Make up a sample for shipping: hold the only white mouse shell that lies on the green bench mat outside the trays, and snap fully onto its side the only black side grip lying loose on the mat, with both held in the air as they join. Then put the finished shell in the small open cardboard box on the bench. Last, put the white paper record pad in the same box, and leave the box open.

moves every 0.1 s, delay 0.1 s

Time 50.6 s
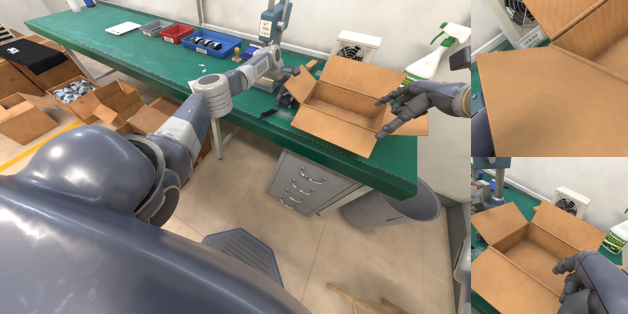C557 R588572324474594520538492592072t515488623i515605624m507543575r490540566l478539560e610586243 L558620410514598487425502434096t515520618i521385618m505388620r487386619l472393600e481567340

Lt500501500i500501501
Lt500501500
Lm499499501r500504502
L498504496t500496502i500505502m499500501r500503501
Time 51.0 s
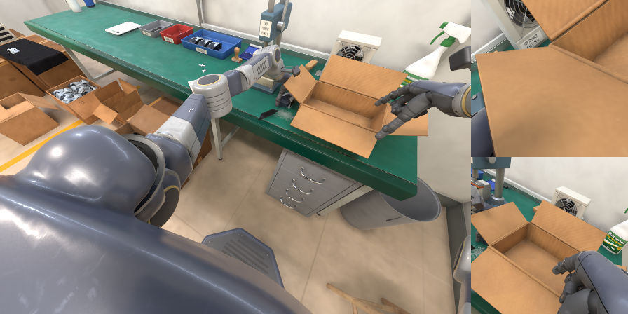C557 R588572324474594520538492592072t515488623i515605624m507543575r490540566l478539560e610586243 L558620410514598487425502434096t515522618i521385619m505387620r487386619l472393600e481568340

L497502496t500483505i499510503m499503501
L496500496498500502500t501468507i499517505m500507502r500502501
L496498497t501460506i499522506m500511503r500502501
L495496497i499523506m500511502r500503501
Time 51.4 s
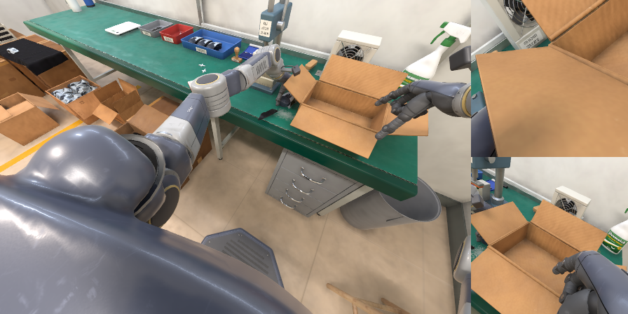C557 R588572324473594519538492592072t515488623i515605624m507543575r490540566l478539560e610586243 L557619409513598486425501434096t514513621i521385618m505390621r488388620l472393600e480567340

L496496497t502465503i499527507m499509502r500504502l500502501
L497497498t502466502i499529508r500504502
Lt502466502i498530508l500502501
Lt503463502i498535509m501506503r500505501l499501501
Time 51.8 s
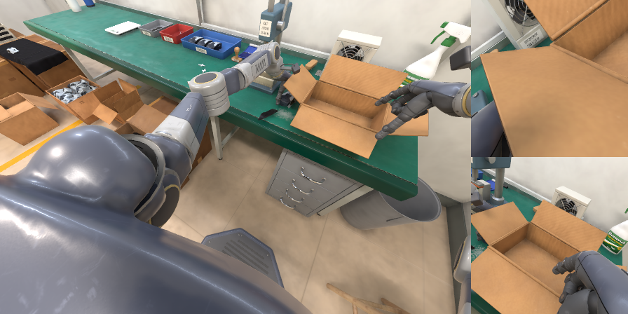C557 R588572324474594519538492592072t515488623i515605624m507543575r490540566l478539560e610586243 L556618409513598485425500434096t514508623i522384619m503396623r488392622l473398603e479567341

L499498498
Lt503463501i498536508r500504500l499500500
Lt503465501i498532508m501510502r500503500
Lt502461500i499525506r500503500l500502501
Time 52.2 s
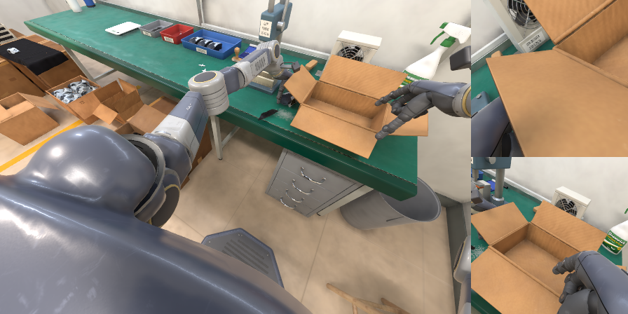C557 R588571324474594520538491592072t515488623i515605624m507543575r490540566l478539560e610586243 L556616410513598486425501434090t515503624i521392623m504403626r488397622l472399604e479566341

Lt502456499i499532505m500513499r500506500l500504502
Lt502455498r500509500l501507503
Li499533504
Lt502465496r500505500l501505502
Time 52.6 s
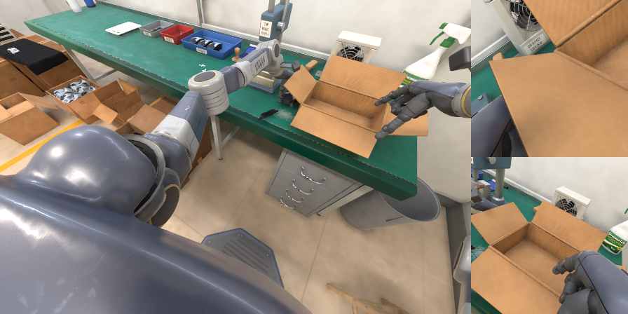C557 R589572324474594520538492592072t515488623i515605624m507543575r490540566l478539560e610586244 L557616410515598486425502434075t514493626i523391623m504415625r488406622l472405607e479566342

Lt502475498i497532504m500499500l500502501
Lt502483499i496530504m500497500
L497509498t502490500i496527505m500496501
Lt502496500i497523504m500495500
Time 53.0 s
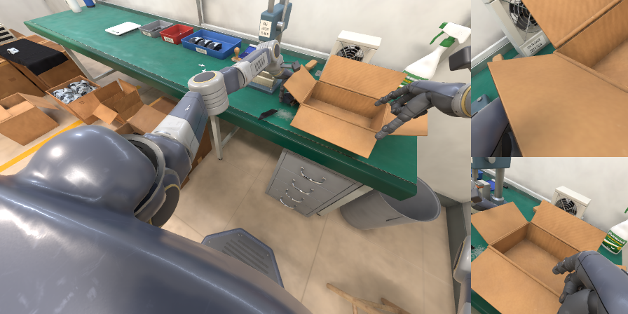C557 R588572324473594520538492592072t515488623i515605624m507543575r490540566l478539560e610586243 L557616410515598487425503434076t514493626i523391622m504413625r488408622l472407608e479566341

Lt502501500i497519504m500495500
Lt501504500i497516504m500495500
Li497515504
Lt500499500i498514503
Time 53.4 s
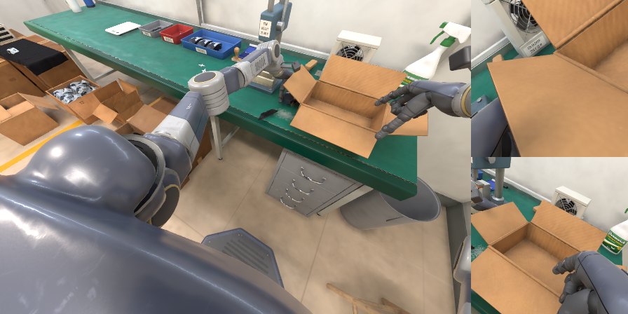C557 R588572324473594519538492592072t515488623i515605624m507543575r490540566l478539560e610586243 L557616410515598487425503434084t515498626i523391622m504407625r488408622l472407608e479566341

Lt500499500
Li499512503
Lt500499500
hold
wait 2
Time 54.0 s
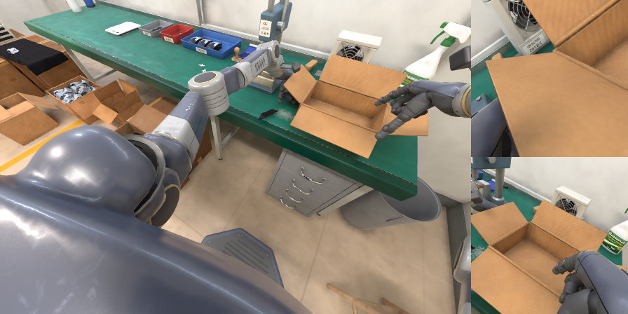C557 R588572324474594519538492592072t515488623i515605624m507543575r490540566l478539560e610586243 L557616410515598487425502434083t515498626i523393623m504407625r488408622l472407608e479566341

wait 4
Ll498506502
Ll496514504
Ll497514503
Ll499510502
Ll501506500
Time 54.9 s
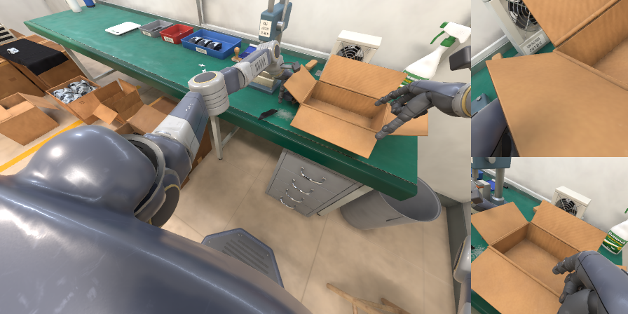C557 R588572324473594519538492592072t515488623i515605624m507543575r490540566l478539560e610586243 L557616410515598487425502434083t515498626i523393623m504407625r488408622l469420611e479566341

Ll502505500
hold
hold
hold
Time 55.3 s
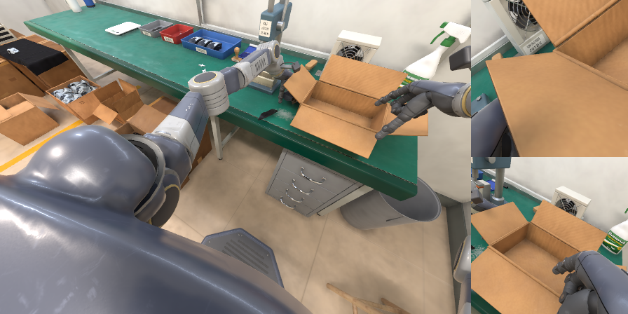C557 R588572324473594519538492592072t515488623i515605624m507543575r490540566l478539560e610586243 L557616410515598487425502434083t515498626i523393623m504407625r488408622l471426611e479566341

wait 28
L493506495
L490506493
L488506493
L487506493l501504499
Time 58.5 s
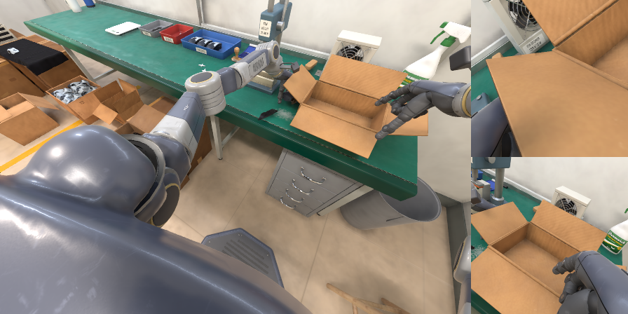C557 R588572324473594520538492592072t515488623i515605624m507543575r490540566l478539560e610586243 L555616409515598487425502434083t515497626i523393623m504407625r488408622l471426611e474567342

L488506493
L489506493
L491506495l501503499
hold
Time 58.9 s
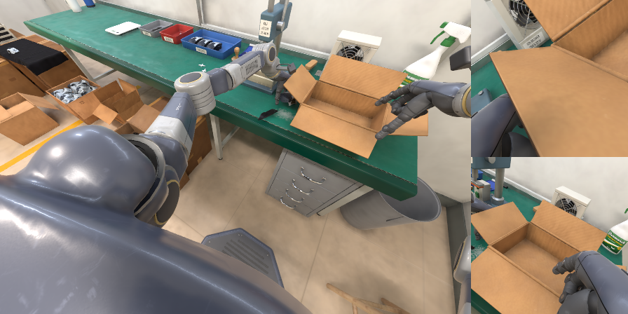C557 R588572324473594520538492592072t515488623i515605624m507543575r490540566l478539560e610586243 L552616407515598487425502434083t515498626i523393623m504407625r488408622l472430610e468568343

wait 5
Li499509503
Li499503501
Lt500501500i500499500m500499500r500499500l500499500
Lt500503500i500498499m500497500r500497500l500497500
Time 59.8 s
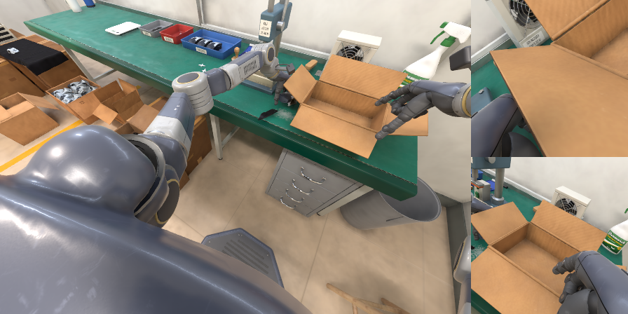C557 R588572324474594520538492592072t515488623i515605624m507543575r490540566l478539560e610586243 L551617407515598486425502434083t515497626i523391623m504407625r488408622l473432609e468568343

Lt500504500i500498498m500496500r500496500l500496500
Lt500505500i499499498m500495500r500495500l500495500
Lt500515495i498490491m500482496r500482496l500482500
Lt500521492i497482484m500475490r500474490l499473496
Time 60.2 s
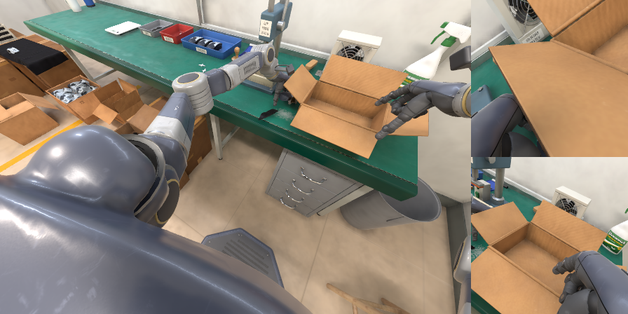C557 R588572324474594519538492592072t515488623i515605624m507543575r490540566l478539560e610586243 L551618406514598486425501434094t515503626i523386619m504402625r488403622l472427610e468568343

Lt499526487i497482484m500476487r500474487l499465488
Lt497521487i499490493l498468481
Lt497513490i500499500m500491493r500491493l498474479
Lr500495496
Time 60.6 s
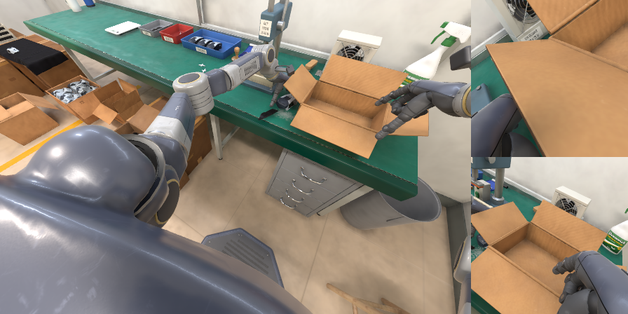C557 R588572324474594519538492592072t515488623i515605624m507543575r490540566l478539560e610586243 L551618406513598485425500434096t514531612i521368604m504376613r488375609l471387596e468568343

Lt499502498
L500498499i500501501
L499497499t503501499i500502503
L499497498i500502502
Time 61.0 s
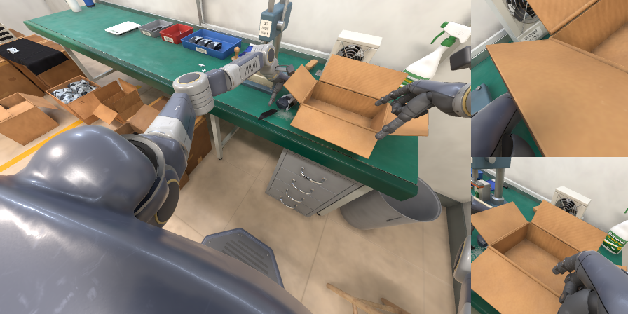C557 R588572324474594519538492592072t515488623i515605624m507543575r490540566l478539560e610586243 L551618406513598485425500434096t512534609i521371607m504372610r488371606l470379588e468568343

L499497498
L500497499
L500497499
L500497498
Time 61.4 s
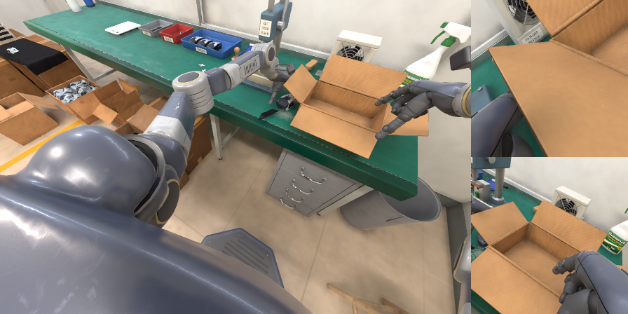C557 R588572324474594519538492592072t515488623i515605624m507543575r490540566l478539560e610586243 L551617406513598485425500434096t515534608i521372609m504372610r488371606l470379588e468567343

L499497499
L499497499
hold
hold
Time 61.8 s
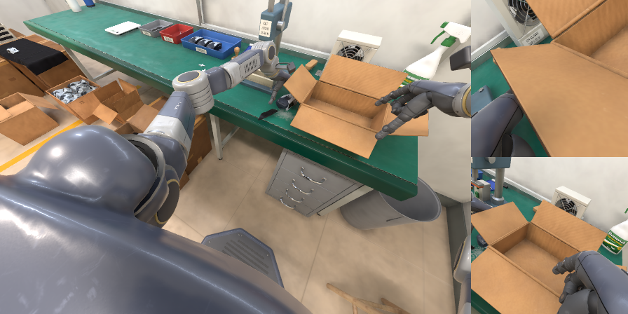C557 R588572324474594519538492592072t515488623i515605624m507543575r490540566l478539560e610586243 L551616406513598485425500434096t515534608i521372609m504372610r488371606l470379588e468567343

L499499499
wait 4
L500499499
hold
hold
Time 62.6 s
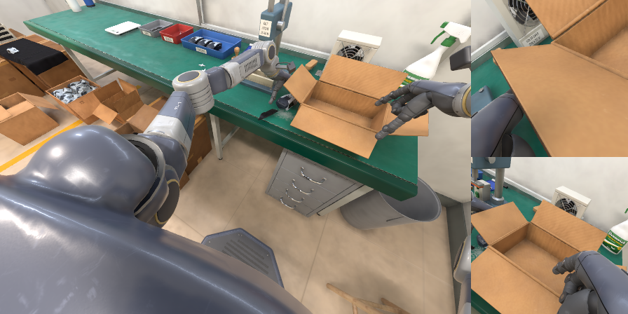C557 R588572324474594519538492592072t515488623i515605624m507543575r490540566l478539560e610586243 L551616406513598485425500434096t515534608i521372609m504372610r488371606l470379588e468567343

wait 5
L498498500
L492492502
L486483504
L482477505
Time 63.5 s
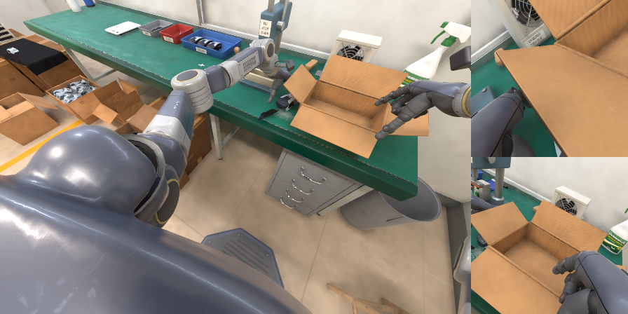C557 R588572324474594519538492592072t515488623i515605624m507543575r490540566l478539560e610586243 L548612408513598485425500434096t515534608i521372609m504372610r488371606l470379588e466565343

L483476505
L490485503
hold
L499500498
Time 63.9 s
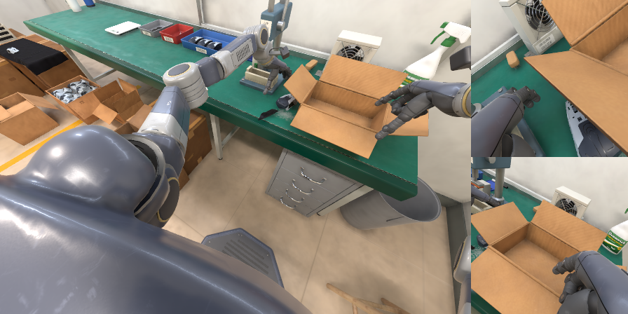C557 R588572324474594519538492592072t515488623i515605624m507543575r490540566l478539560e610586243 L543606410513598485425500434096t515534608i521372609m504372610r488371606l470379588e464563344

hold
hold
hold
L500499499
hold
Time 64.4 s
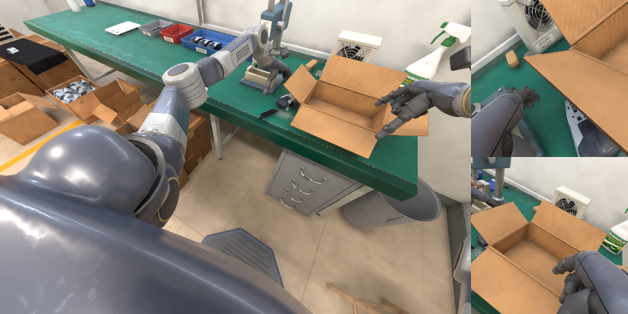C557 R588572324474594519538492592072t515488623i515605624m507543575r490540566l478539560e610586243 L543606409513598485425500434096t515534608i521372609m504372610r488371606l470379588e464563344

hold
hold
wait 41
L504503499499504499500t500499501i500501501m500501501r500501501l500498498
L509507499498508498500
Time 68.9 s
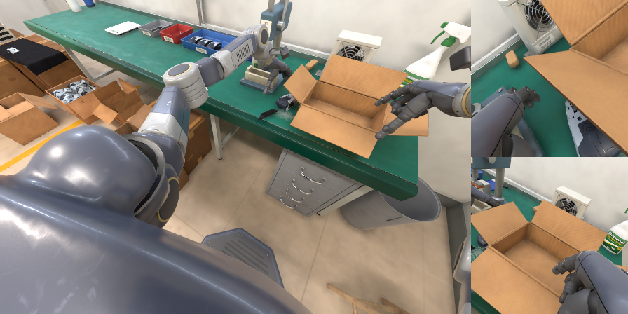C557 R588572324474594519538492592072t515488623i515605624m507543575r490540566l478539560e610586243 L544607410513598484423500436096t515534608i521373609m504372610r488371606l470379588e466563344

L514513497497509498500
L517516496498508498500
L518516493499505499500
L516515490500502500500
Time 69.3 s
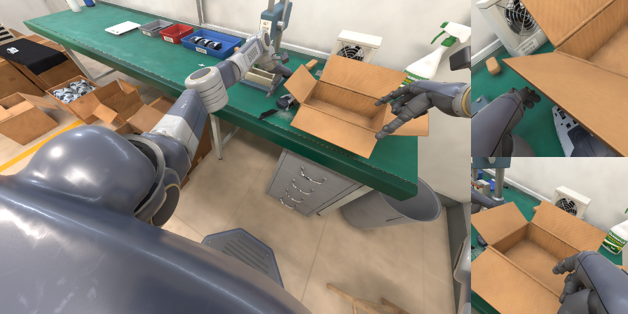C557 R588572324474594519538492592072t515488623i515605624m507543575r490540566l478539560e610586243 L551613408513597479416500445096t515534609i521373609m504373611r488372607l470377586e481564340

L513513491
L510510492
L508507493
L504505494
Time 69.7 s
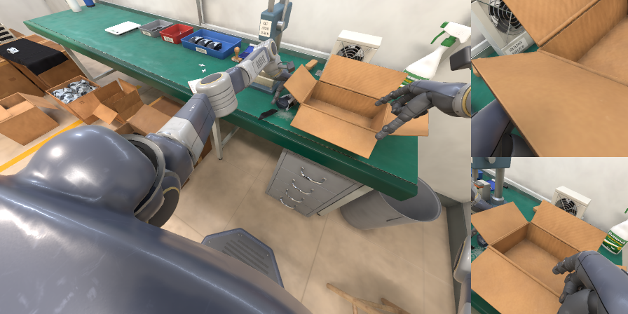C557 R588572324474594519538492592072t515488623i515605624m507543575r490540566l478539560e610586243 L557618405513597480416500445096t515534609i521373610m504373611r488372607l470377586e484567339

L501501496
L499499498
hold
hold
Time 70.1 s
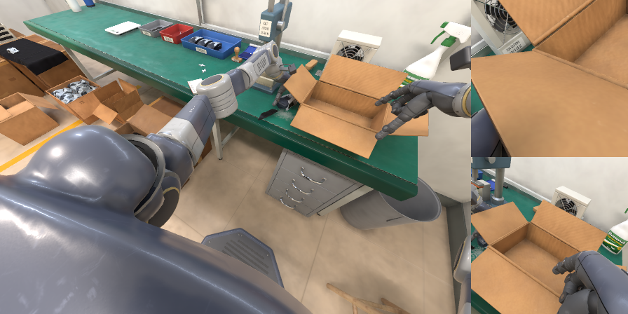C557 R588572324474594519538492592072t515488623i515605624m507543575r490540566l478539560e610586243 L557619405513597480416500445096t515534609i521373610m504373611r488372607l470377586e484567339

hold
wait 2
L498499497
hold
hold
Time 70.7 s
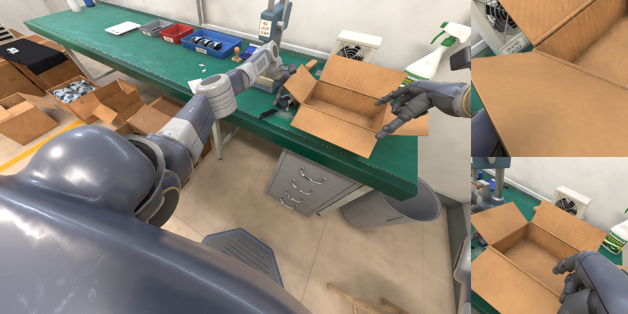C557 R588572324474594519538492592072t515488623i515605624m507543575r490540566l478539560e610586243 L557619405513597480416500445096t515534609i521373610m504373611r488372607l470377586e483567339

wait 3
Lm500501501r500501501l500501501
Lt500495504i500504504m500505504r500506504l501505505
hold
Li500505504m500505504r500505504l501503503
Lt500498502i500506505m500505504r500504503l501502502
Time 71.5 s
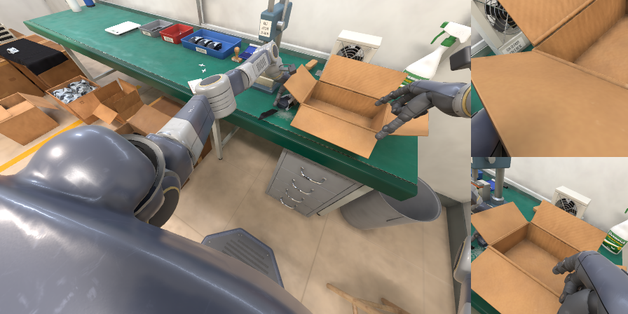C557 R588572324474594519538492592072t515488623i515605624m507543575r490540566l478539560e610586243 L557619405513597480416500445096t515529612i521377613m504378615r488378611l471382591e483567339

Li500506504m500505504r500504503l501502502
Lt500498501i500506504m500505504r500505504l501502503
Lt500498501i500507504m500506503r500504503l500503503
Lt500496502m500506503r500504503l500504504
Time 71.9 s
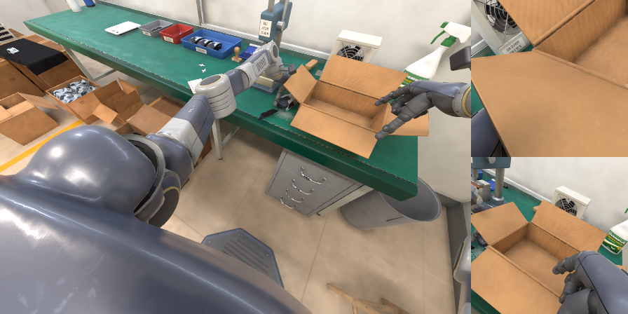C557 R588572324474594519538492592072t515488623i515605624m507543575r490540566l478539560e610586243 L557619405513597480416500445096t515527614i521384618m504384620r488383615l472384593e483567339

Lt500495503i501505503m500506503r500505503l500505504
Lt500495503i500499500m500505503r500505503l500505504
Lt500500501m500505503r500505503
Lt500502499i500499499m500506503r500505503l500504503
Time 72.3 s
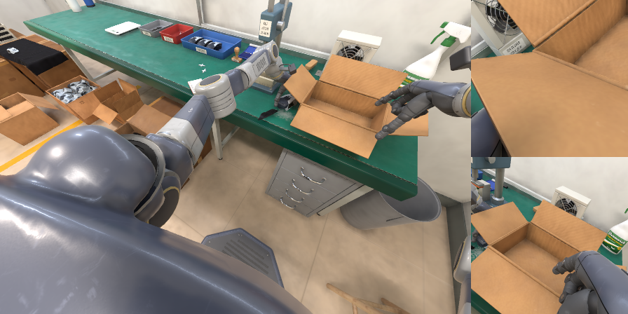C557 R588572324474594519538492592072t515488623i515605624m507543575r490540566l478539560e610586243 L557619405513597480416500445096t515523617i521385619m504387622r488388619l472390599e483567339

Lm500507503r500505503l500507504
Lm500507502r500505502l500507504
Lm500508502r500506501
Lr500506500l500500501
Lm500506501
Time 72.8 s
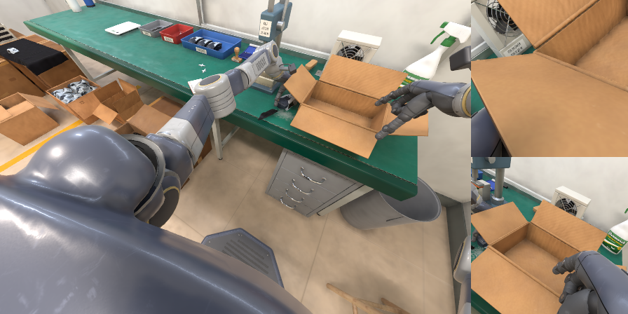C557 R588572324474594519538492592072t515488623i515605624m507543575r490540566l478539560e610586243 L558618405514597480416501445096t515525616i521386619m504391624r488394621l472398603e483567339

Lr499506500
Lr499507501l500504502
Lr499507501l500504502
Lt500498501m499500500r500495501l500496498
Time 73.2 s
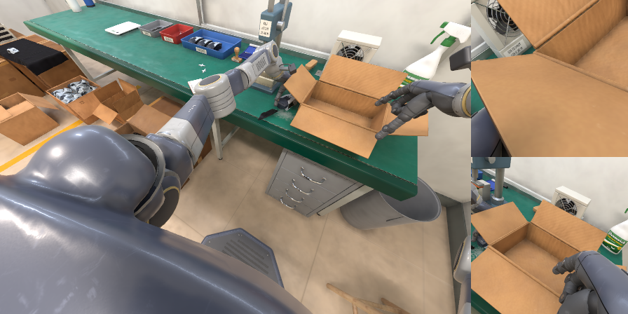C557 R588572324474594519538492592072t515488623i515605624m507543575r490540566l478539560e610586243 L558618405514597481416501445096t515526615i521386619m505393624r488398621l472401605e483567339

Lt500494502i500502501m499500500
Lt500490504i500505502m500501500
Lm500503501r499499500
Lm501505501r499502500
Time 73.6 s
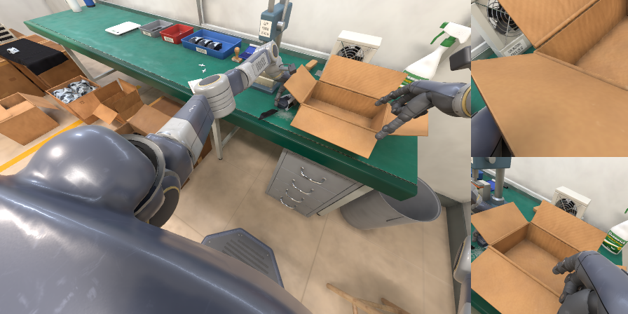C557 R588572324474594520538492592072t515488623i515605624m507543575r490540566l478539560e610586243 L557618405514597481416501445096t515521617i521387620m504391624r489394622l472396602e483567340

hold
Lr499502501
Lt499497501i500504502
hold
hold
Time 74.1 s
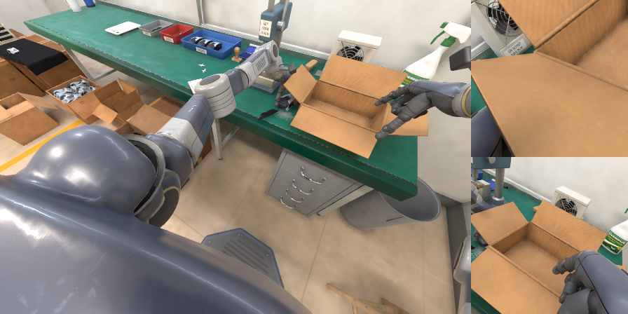C557 R588572324474594519538492592072t515488623i515605624m507543575r490540566l478539560e610586243 L557618405514597481416501445096t515519618i522387620m504392624r488395622l472396602e483567340

Li499505502m500506501r499502500l500501500
hold
hold
hold
hold
